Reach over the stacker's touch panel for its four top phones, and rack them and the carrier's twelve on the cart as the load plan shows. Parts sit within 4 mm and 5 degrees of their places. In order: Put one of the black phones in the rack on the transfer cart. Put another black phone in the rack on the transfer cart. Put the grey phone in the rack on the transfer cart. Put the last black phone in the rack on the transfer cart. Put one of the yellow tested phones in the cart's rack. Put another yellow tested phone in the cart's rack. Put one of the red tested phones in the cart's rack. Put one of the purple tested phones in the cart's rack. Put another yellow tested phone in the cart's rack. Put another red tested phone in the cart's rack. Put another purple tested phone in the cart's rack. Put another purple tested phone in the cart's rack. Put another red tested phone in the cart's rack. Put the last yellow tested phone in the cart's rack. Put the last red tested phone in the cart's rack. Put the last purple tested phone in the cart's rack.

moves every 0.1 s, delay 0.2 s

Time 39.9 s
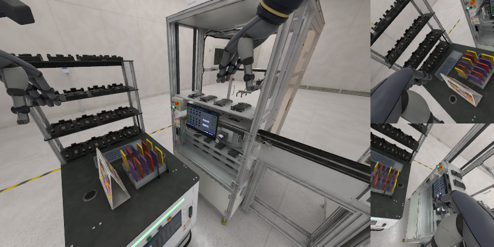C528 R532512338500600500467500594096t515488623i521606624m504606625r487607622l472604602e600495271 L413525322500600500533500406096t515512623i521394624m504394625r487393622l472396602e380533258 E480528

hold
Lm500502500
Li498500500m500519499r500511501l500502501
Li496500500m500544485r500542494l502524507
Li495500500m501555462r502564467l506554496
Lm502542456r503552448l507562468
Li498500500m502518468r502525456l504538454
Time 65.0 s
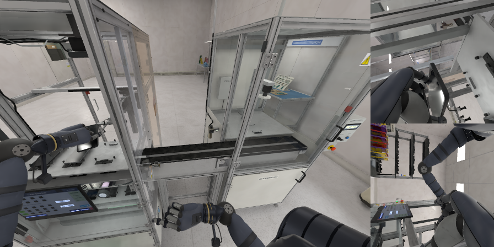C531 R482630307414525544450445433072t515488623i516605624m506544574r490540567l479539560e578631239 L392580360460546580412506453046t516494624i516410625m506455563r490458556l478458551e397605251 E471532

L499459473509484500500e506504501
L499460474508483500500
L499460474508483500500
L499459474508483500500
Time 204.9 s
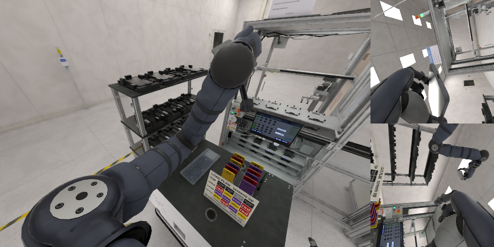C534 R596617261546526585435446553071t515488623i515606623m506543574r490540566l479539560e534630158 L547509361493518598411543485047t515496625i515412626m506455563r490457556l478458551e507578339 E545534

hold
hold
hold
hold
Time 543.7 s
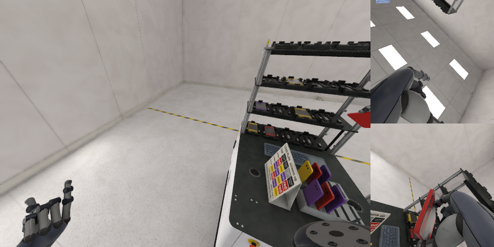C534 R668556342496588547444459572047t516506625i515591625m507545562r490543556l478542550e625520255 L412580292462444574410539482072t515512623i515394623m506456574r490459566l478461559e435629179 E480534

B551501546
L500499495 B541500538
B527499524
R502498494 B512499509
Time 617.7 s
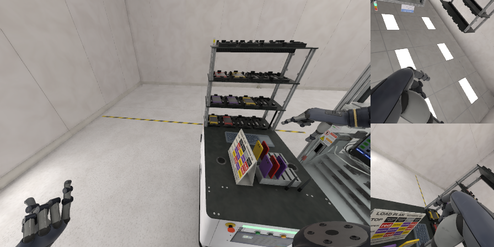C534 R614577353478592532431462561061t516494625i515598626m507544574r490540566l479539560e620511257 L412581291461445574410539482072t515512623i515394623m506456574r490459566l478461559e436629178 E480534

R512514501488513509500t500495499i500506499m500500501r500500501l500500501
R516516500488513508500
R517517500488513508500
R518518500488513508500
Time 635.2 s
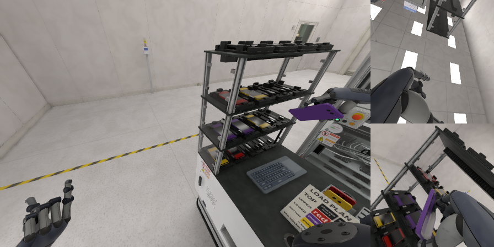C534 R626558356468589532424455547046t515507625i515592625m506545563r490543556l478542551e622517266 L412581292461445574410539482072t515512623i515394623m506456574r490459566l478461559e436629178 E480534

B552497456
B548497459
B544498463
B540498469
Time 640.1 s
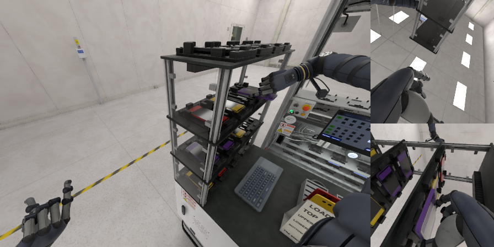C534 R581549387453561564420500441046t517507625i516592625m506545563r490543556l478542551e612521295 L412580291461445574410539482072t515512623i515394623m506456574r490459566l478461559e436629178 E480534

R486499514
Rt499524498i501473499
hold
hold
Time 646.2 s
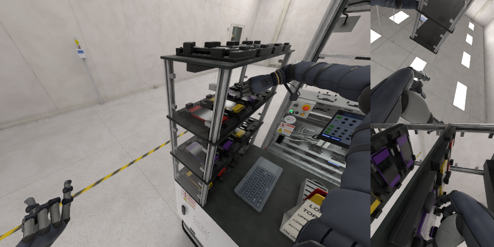C534 R569556399452559565419500441047t515506625i515591626m506545563r490543556l478542551e604522307 L412580292462445574410539482072t515512623i515394623m506456574r490459566l478461559e436629178 E480534

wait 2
Rt501524498i501476499
Rt501511500i501488500
Rt500499500i501500500
Rt500498500i500502500
R500500500t500497500i500503500
Rt500497500i500503500
Rt500490500i500508500m500499503r500498502l500499502
Rt501482497i500511498m500499507r500497504
Rt501482496m500498507r500498506l501498506
Rt501487495m500500506l501499503
Rt502492497m500500505r500500503
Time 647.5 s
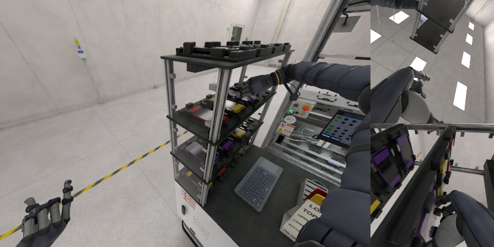C534 R569556399452559566419500441064t514494624i515602625m506544566r490541558l478541552e604522307 L412580292462445574410539482072t515512623i515394623m506456574r490459566l478461559e436629178 E480534

Rt502497498r500500502l500500502
Rt500503502r500500502
Rt499506503r500500502
Rt501506503r500500502l500500502
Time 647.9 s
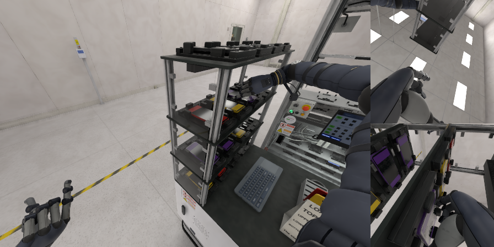C534 R569556399452559566419500441076t516481620i515601625m506543573r490540563l479540556e604522307 L412580292462445574410539482072t515512623i515394623m506456574r490459566l478461559e436629178 E480534

Rt501506502r500500502
Rt502505502
Rl501499501
hold
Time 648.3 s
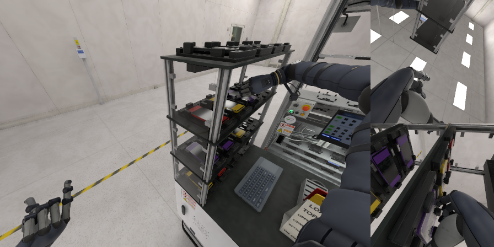C534 R569556399452559566419500441070t514487623i515601625m506543574r490540566l478540559e604522307 L412580292462445574410539482072t515512623i515394623m506456574r490459566l478461559e436629178 E480534

Rt502502501
hold
R500499500t503501501
hold
R504492496t503500500
R510482489t502498500
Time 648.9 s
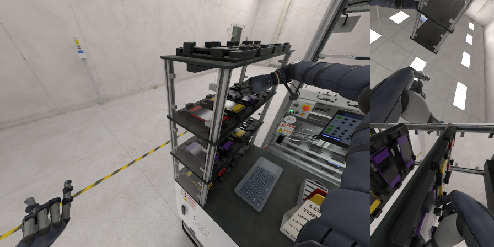C534 R569556399452559565419500441067t515490624i515601625m506543574r490540566l479539560e603522307 L412580292462445574410539482072t515512623i515394623m506456574r490459566l478461559e436629178 E480534

R521479478t500498500
R532486467t498498500e524497469
R538492461e529503464
R540495459e528507463
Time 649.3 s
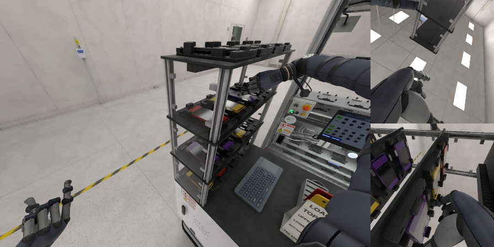C534 R576550392453559566419500441068t517489623i515601625m506543574r490540566l479539560e607520302 L412581291462445574410539482072t515512623i515394623m506456574r490459566l478461559e436629178 E480534

R539495460
R538495460
R529495458498498501500
R515498455495495502500
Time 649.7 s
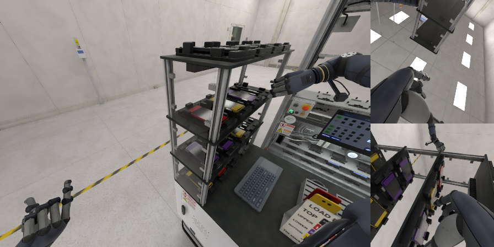C534 R592547375452558566419500441070t515488623i515601625m506543574r490540566l479539560e619523286 L412580292462445574410539482072t515512623i515394623m506456574r490459566l478461559e435629178 E480534

R495502456493492504500
R474506461491490506500
R462508464490488508500e502495484
R459508464489488508500e501495487
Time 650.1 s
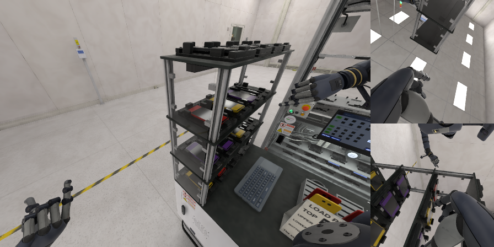C534 R595547357444559558424492435070t515488623i515601625m506543574r490540566l479539560e625527273 L412580292462445574410539482072t515512623i515394623m506456574r490459566l478461559e435629178 E480534

R460508464489488508500e502499489
R461508463489487508500e502500491
R462509463489487509500
R462510463489488509500
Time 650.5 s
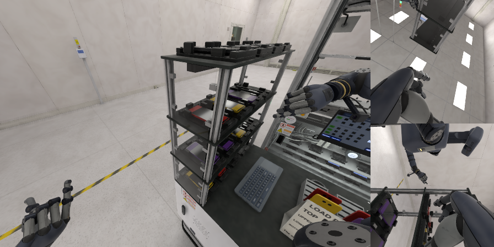C534 R578551341429559538438474426070t515488623i515601625m506543574r490540566l479539560e627526266 L412580292462445574410539482072t515512623i515394623m506456574r490459566l478461559e436629178 E480534

R462510463490488509500
R461509463490487508500
R462510463489487508500
R462511463489487509500
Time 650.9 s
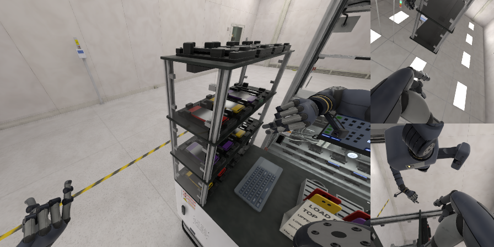C534 R561555324417554516456456422070t515488623i515601625m506543574r490540566l479539560e627527264 L412581292461445574410539482072t515512623i515394623m506456574r490459566l478461559e436629178 E480534

R462512463489487510500
R462513463489487509500
R463514464488487509500
R463515465488487509500
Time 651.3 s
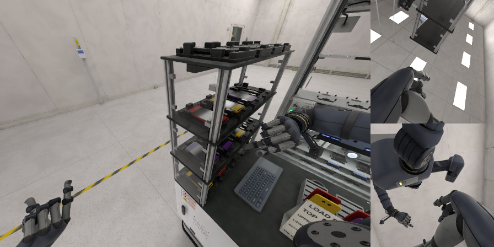C534 R544559307410543491478439424070t515488623i515601625m506543574r490540566l479539560e628531267 L412581292461445574410539482072t515512623i515394623m506456574r490459566l478461559e436629178 E480534

R463516467489487509500
R464518468489487509500
R467517472490488509500
R472514477492490507500
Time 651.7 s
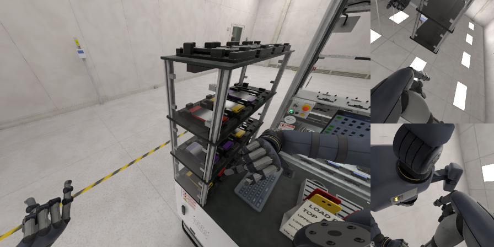C534 R528565292409527468501426433070t515488623i515601625m506543574r490540566l479539560e628545279 L412581292461445574410539482072t515512623i515394623m506456574r490459566l478461559e436629178 E480534

R481510485494493504500
R492504493
R499501498
hold
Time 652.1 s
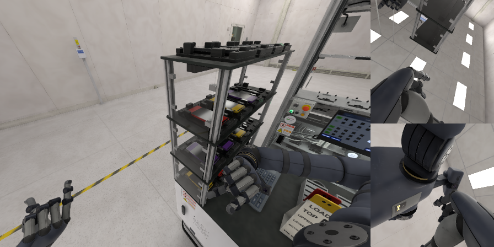C534 R518570282413515453517420443070t515488623i515601625m506543574r490540566l479539560e624567290 L412581291461445574410539482072t515512623i515394623m506456574r490459566l478461559e436629178 E480534

hold
hold
hold
R500501501
R500501501
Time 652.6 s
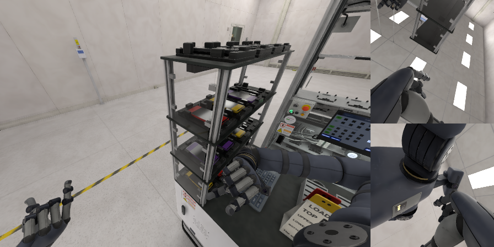C534 R518570282413515454516420443070t515488623i515601625m506543574r490540566l479539560e624567290 L412581292462445574410539482072t515512623i515394623m506456574r490459566l478461559e436629178 E480534

hold
hold
hold
hold
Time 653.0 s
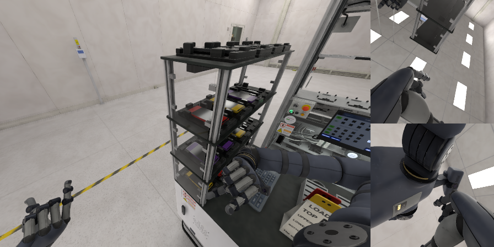C534 R518570283413515454516420443070t515488623i515601625m506543574r490540566l479539560e624568290 L412581292462445574410539482072t515512623i515394623m506456574r490459566l478461559e436629178 E480534

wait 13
B499500498
B498500492
B495500482
B493500471
B490500462
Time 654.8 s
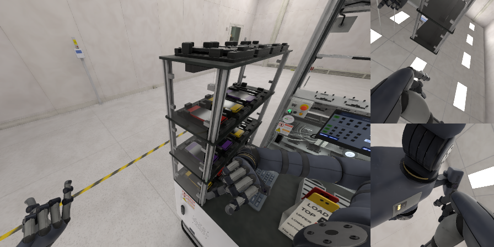C534 R518570283413515454516420443070t515488623i515601625m506543574r490540566l479539560e623568291 L412581291461445574410539482072t515512623i515394623m506456574r490459566l478461559e436629178 E480534

L502499500 B488501454
R501500499 B486501447
B484501440
B482501434
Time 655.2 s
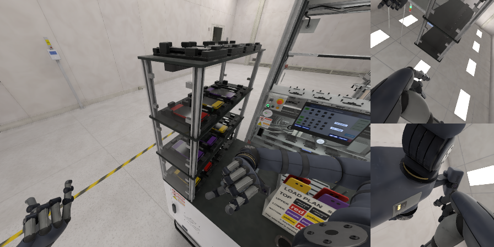C534 R518570283413515454516420443070t515488623i515601625m506543574r490540566l479539560e622568293 L412581292462445574410539482072t515512623i515394623m506456574r490459566l478461559e436629177 E480534

B480501428
B479501424
B479502420
L500500500 B479502418
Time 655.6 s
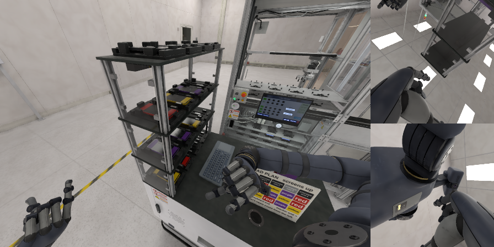C534 R518570283413515454516420443070t515488623i515601625m506543574r490540566l479539560e621567294 L412581292462445574410539482072t515512623i515394623m506456574r490459566l478461559e437629177 E480534

R500500500 B478502418
B478502420
B478502420
B479502423
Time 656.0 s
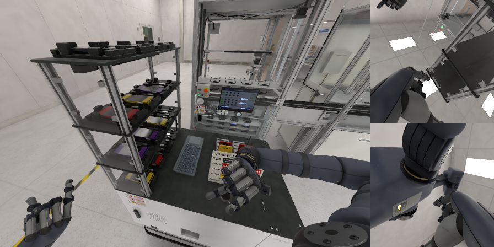C534 R518570283413515454516420443070t515488623i515601625m506543574r490540566l479539560e621567294 L412581292462445574410539482072t515512623i515394623m506456574r490459566l478461559e437629177 E480534

B480502427
B482501431
B483501437
B485501443
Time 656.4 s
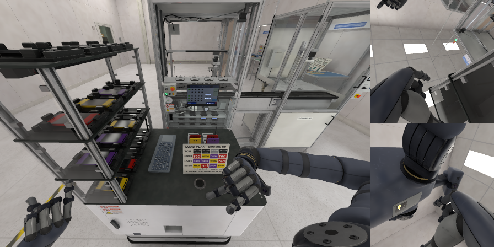C534 R518570283413515454516420443070t515488623i515601625m506543574r490540566l479539560e621567294 L412581292462445574410539482072t515512623i515394623m506456574r490459566l478461559e436629178 E480534

L499500499 B487501450
B489501458
B491501467
R498500501 B494501477
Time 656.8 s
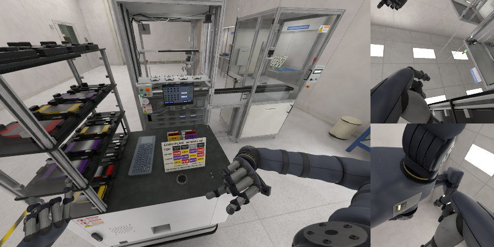C534 R518570283413515454516420443070t515488623i515601625m506543574r490540566l479539560e622567292 L412580292461445574410539482072t515512623i515394623m506456574r490459566l478461559e436629178 E480534

B496501486
L498501500
hold
hold
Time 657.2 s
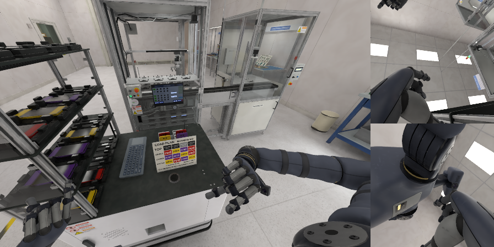C534 R518570283413515454516420443070t515488623i515601625m506543574r490540566l479539560e623568290 L412581292461445574410539482072t515512623i515394623m506456574r490459566l478461559e436629178 E480534

hold
hold
B500500500
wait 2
B501500496
B503500488
